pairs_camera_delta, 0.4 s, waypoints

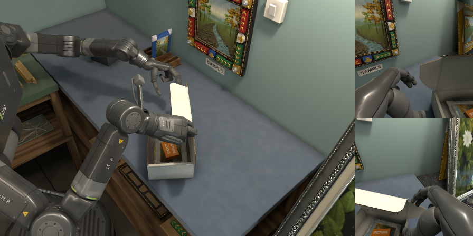R -5 39 924, 6 29 96, 100 3 -8, 57, tips 15 11 125, 24 83 125, 6 83 125, -10 40 66, -21 39 59. L -34 -112 1226, 31 94 16, -94 33 -10, 59, tips 15 -9 124, 24 -82 125, 6 -84 125, -10 -41 66, -21 -39 60. Base. Camera 928, 0 -71 -70

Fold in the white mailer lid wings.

R: position x=+60 y=+87 z=+5 rotation rx=+18.9 ry=-5.3 rz=+13.6 grip=+1 thumb thumb_x=+0 thumb_y=+0 thumb_z=+0 index index_x=+0 index_y=+0 index_z=+0 middle middle_x=+0 middle_y=-1 middle_z=+0 ring ring_x=+0 ring_y=+0 ring_z=+0 little little_x=+1 little_y=+0 little_z=+0 | L: position x=+17 y=-28 z=+11 rotation rx=-18.0 ry=-12.5 rz=+15.1 grip=-2 thumb thumb_x=+0 thumb_y=-1 thumb_z=+0 index index_x=+0 index_y=+0 index_z=+0 middle middle_x=+0 middle_y=+0 middle_z=+0 ring ring_x=+0 ring_y=+0 ring_z=+0 little little_x=+0 little_y=+0 little_z=+1 | base forward=+0 left=+0 turn_left=+0.0
